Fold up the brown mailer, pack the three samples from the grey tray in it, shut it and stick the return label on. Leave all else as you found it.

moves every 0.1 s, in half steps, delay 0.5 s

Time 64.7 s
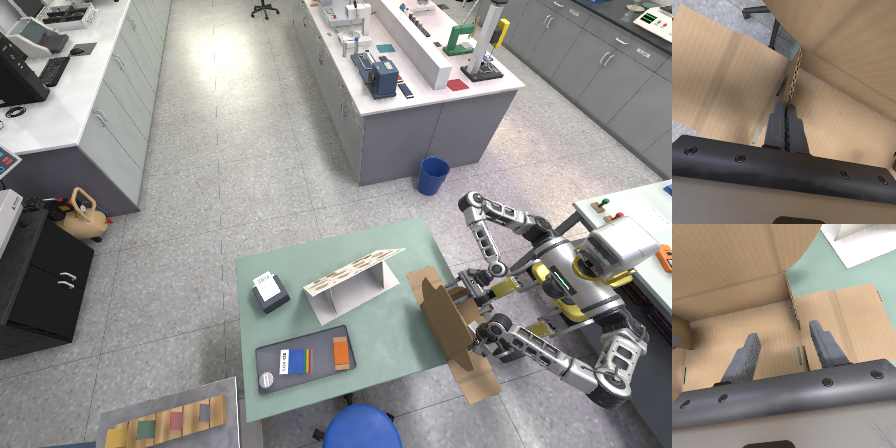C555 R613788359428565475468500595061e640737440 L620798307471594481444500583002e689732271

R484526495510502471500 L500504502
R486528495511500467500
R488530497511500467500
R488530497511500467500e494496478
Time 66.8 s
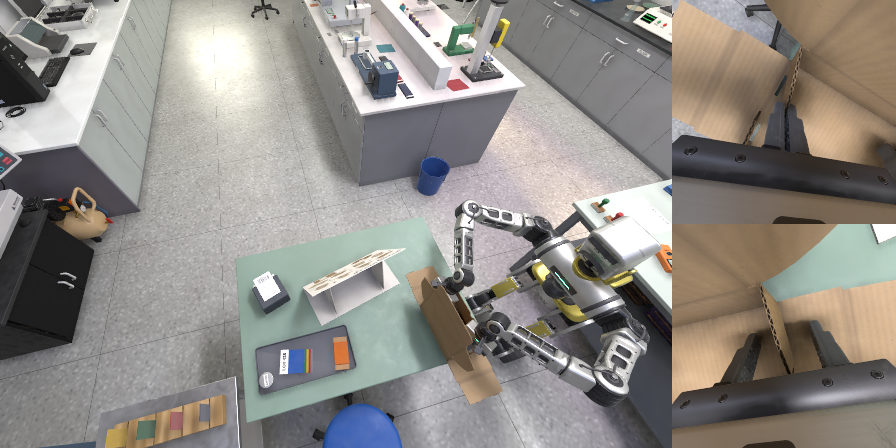C555 R598806356459590485468501595061e637744434 L620798307473594480442500581002e688732272

hold
hold
R502524502 L498498500
L496494498
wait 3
L496496498
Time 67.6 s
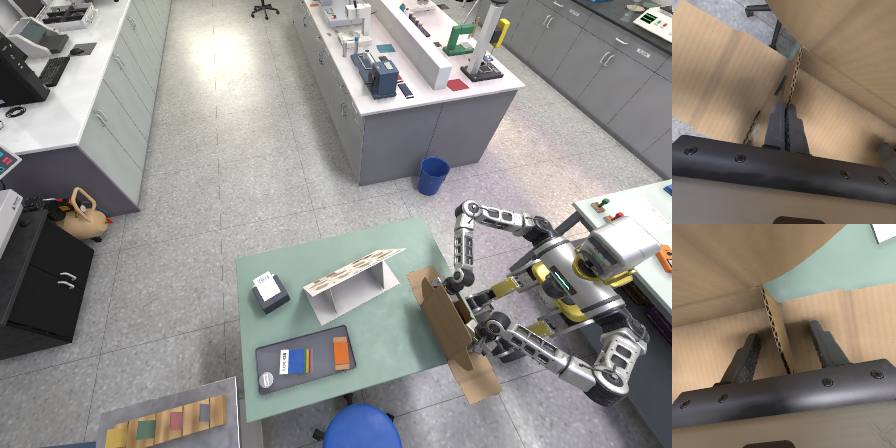C555 R598806356458590485468501595061e637744434 L620798308473594480442500581002e688732272

L494494499
hold
hold
hold
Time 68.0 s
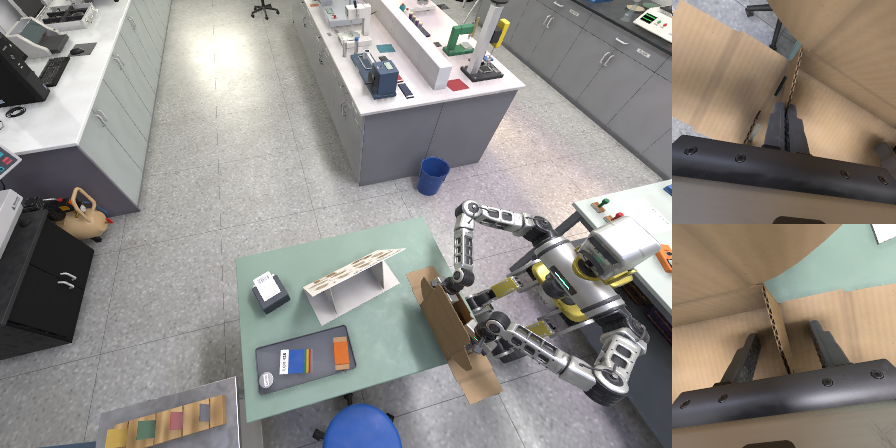C555 R598806356458590485467501594061e637744434 L620797308473594480442501581002e688732273

L496496498
L496494498
hold
hold
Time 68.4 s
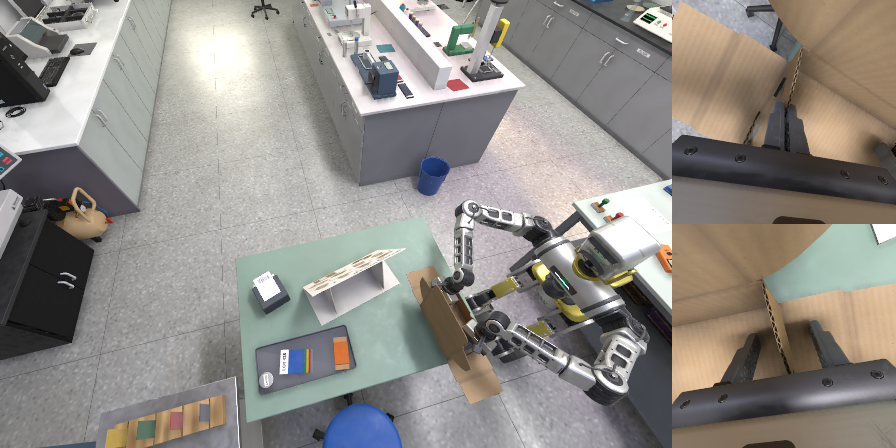C555 R598806356458590485467501594061e637744434 L619796308473594480442501581002e688732273

hold
R502524504501504506460
R502524504501504506460
R502524502501502508460
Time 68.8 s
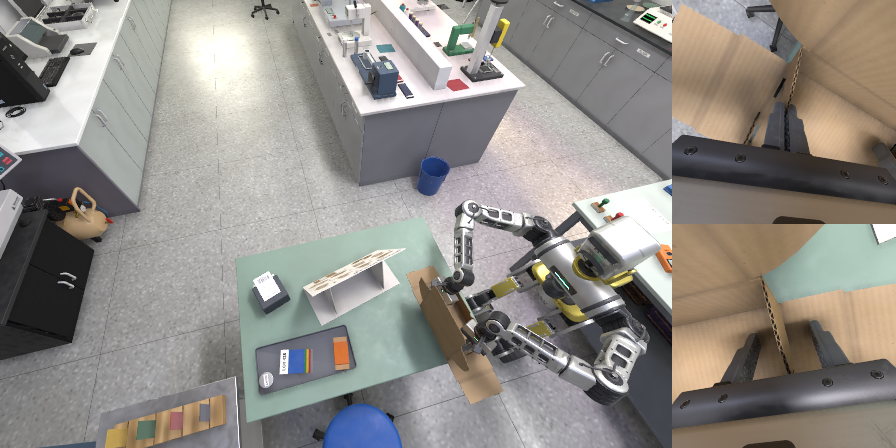C555 R598806356458590485467501594061e637744434 L619796307473594480442501582002e688731273

R502524502499502508479
hold
hold
R500522504501500506500
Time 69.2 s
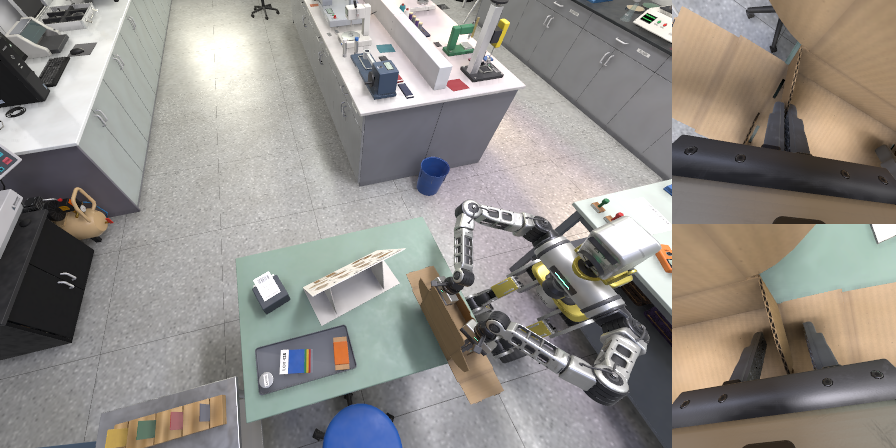C555 R598806356458590485468501595032e637744434 L619795307473594480442501581003e688731273

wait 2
L498500500500500500511
L500496500
L506474505500500500500
L515448509
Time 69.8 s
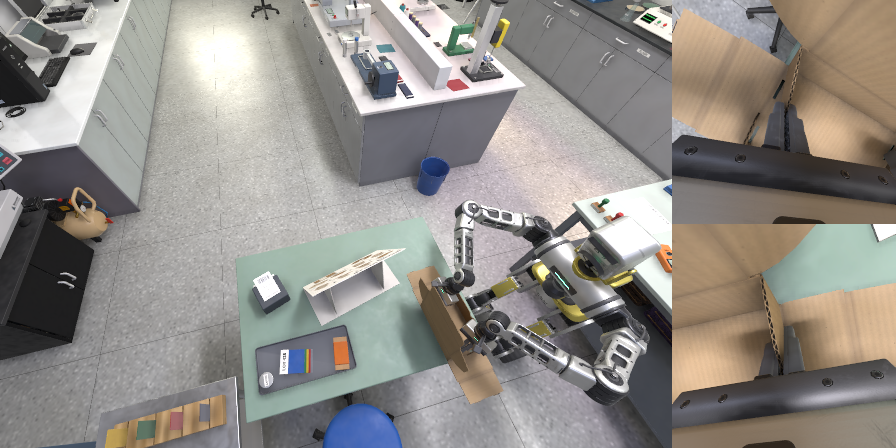C555 R598806356458589485468501595003e637744433 L619795307473594480442501582002e688731273

L522434494500506502500
L526438470499514506496
L520464432499522510500
L514494406499526514497
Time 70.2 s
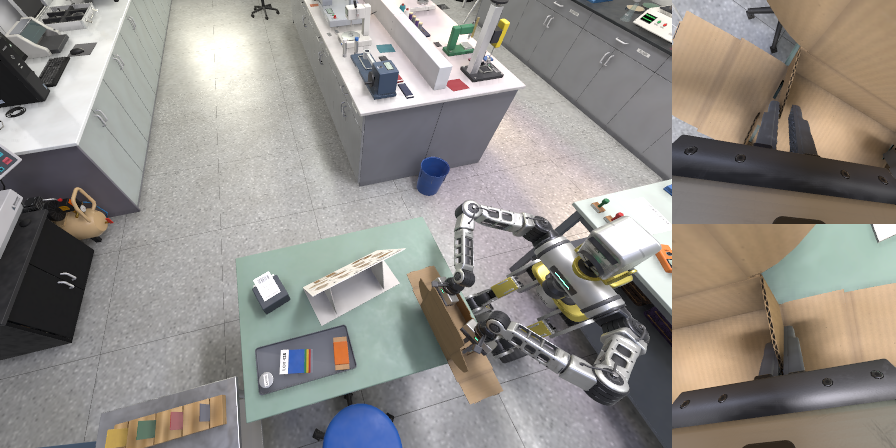C555 R598806356458589485469501595003e637744433 L619793308473594480442501582013e688730273

L515514392499526514500e583528419
L517524392499526512497e584530431
L520536398497520508500e576538443
L522550404494512504500
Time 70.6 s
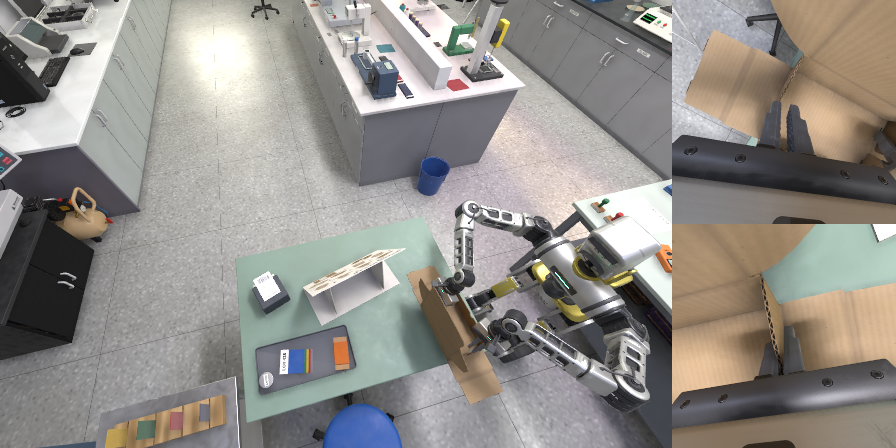C555 R598806356458589485469501595003e637744433 L624781304468593481448500585009e694725269

L523562412494506501500
L522566422494502499500
L516562447
L508556473
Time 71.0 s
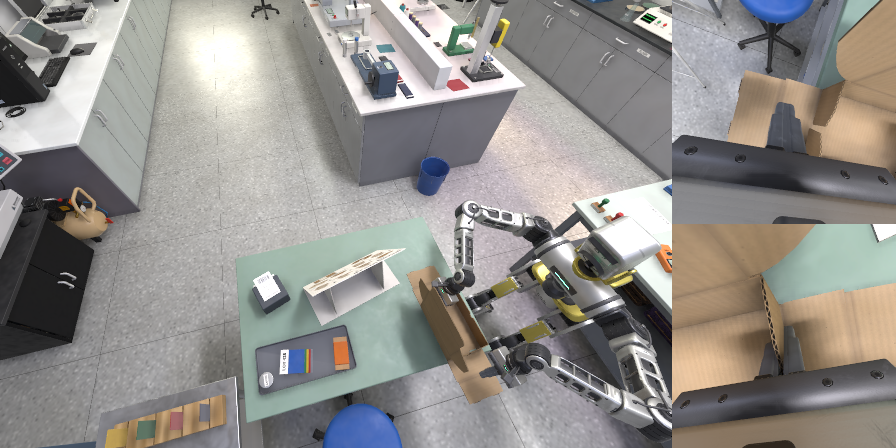C555 R598806356458589485469501595003e637744433 L628785278455589488467496594000e715733250

L501548494
L496540504
L495524510
L495512512e486496505
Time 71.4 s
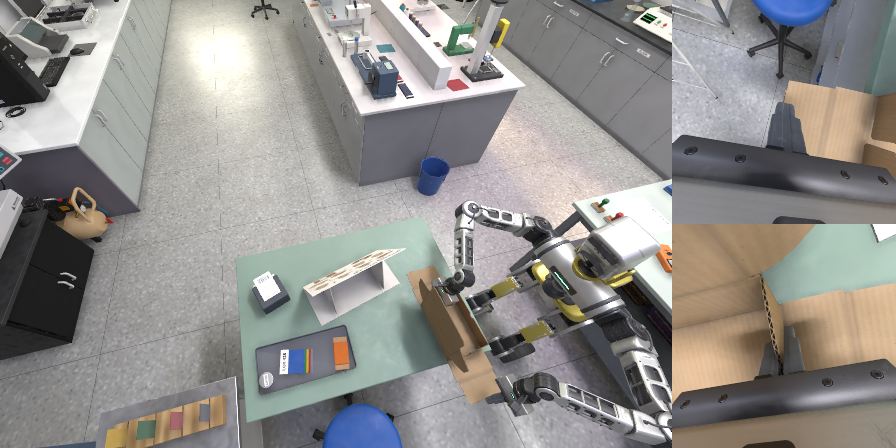C555 R598806356458589485469501595003e637744433 L633797263455588486469500595000e723739245

L493504515
L493500515
L497494512
L497484512
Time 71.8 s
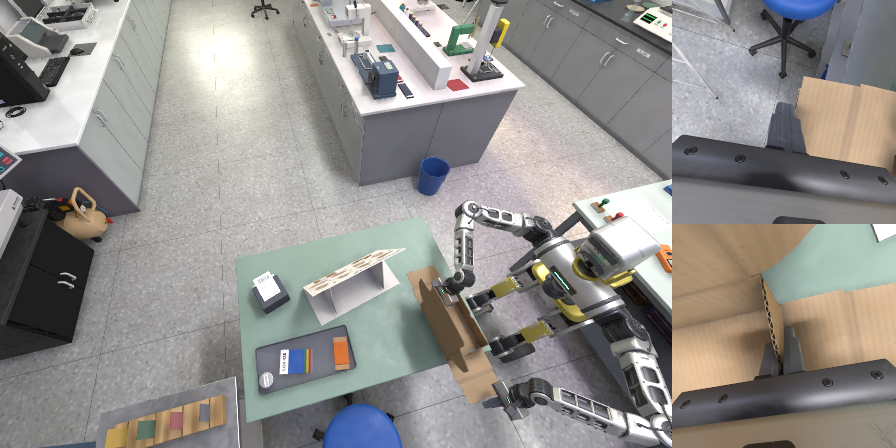C555 R598806356458589485469501595003e637744433 L633806262455588486469500595000e723744244

L495472514504502502500
L495464516508502501500
L494456521512502503500
L492454525512500503500
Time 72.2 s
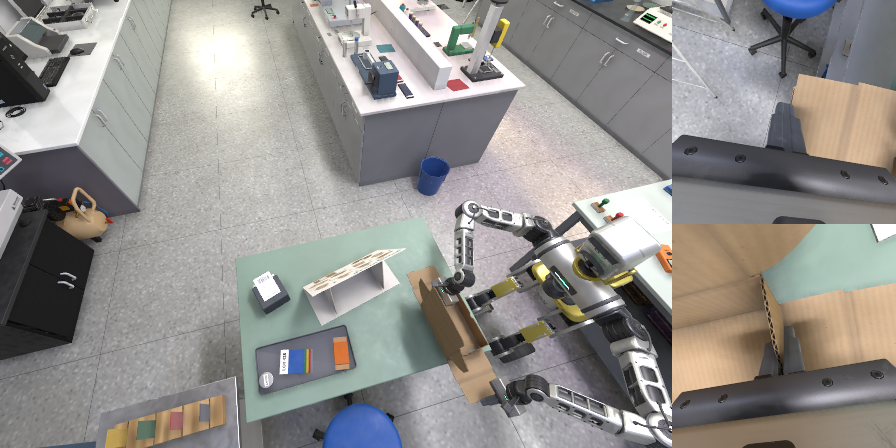C555 R598806356458589486469500595003e637744433 L632807264455588484468501595000e721743245

L489454531508500503500
L489458535506502501500
L490468529506502501500
L495480512506502501500
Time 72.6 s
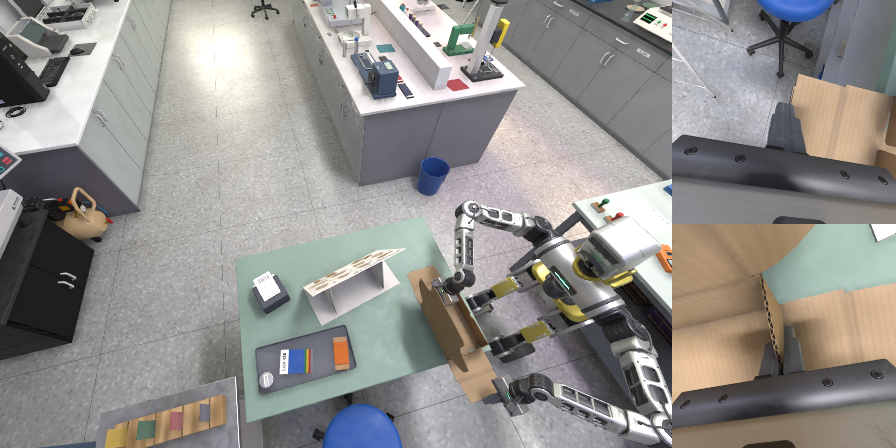C555 R598806356458589486469500595003e637744433 L632800266454588488469497595000e722741245

L505504484506500501500
L512530457506500501500e533518485
L514554451e533522485
L509564465
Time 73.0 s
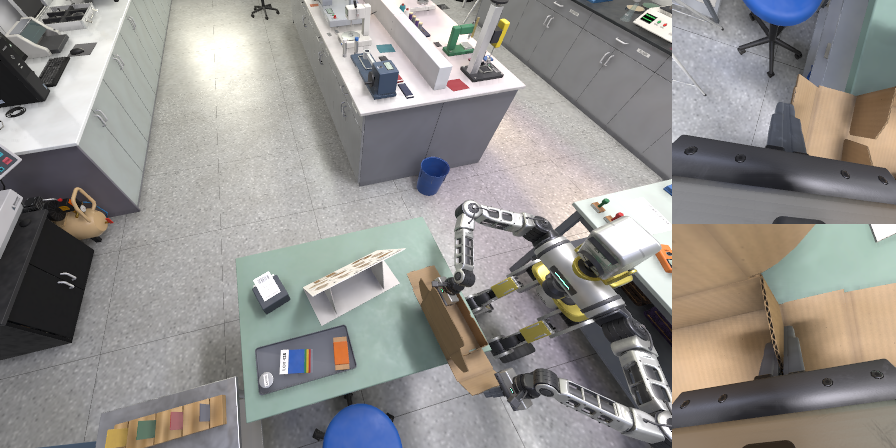C555 R598806356458589486469500595003e637744433 L630791270453588491469493595000e722739246

L503564486
L498554500
L499534506
hold
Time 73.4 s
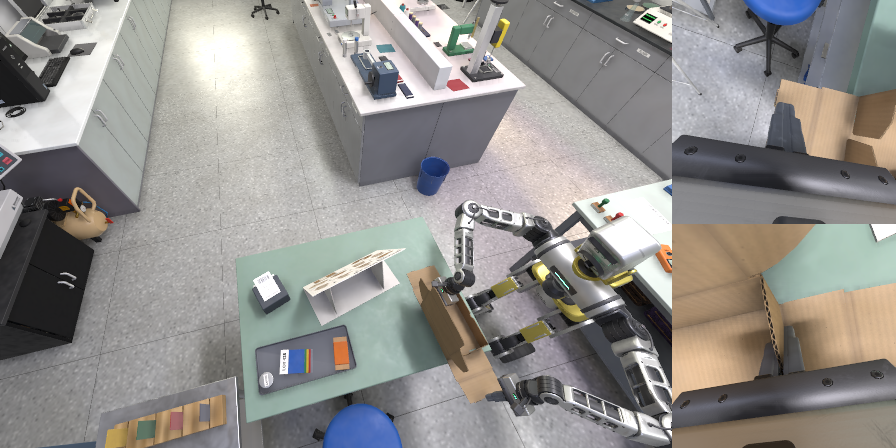C555 R598806356458589486469500595003e637744433 L632794265452588495469489594000e725740244

hold
hold
L499500508502500500500
L499496514504500500500
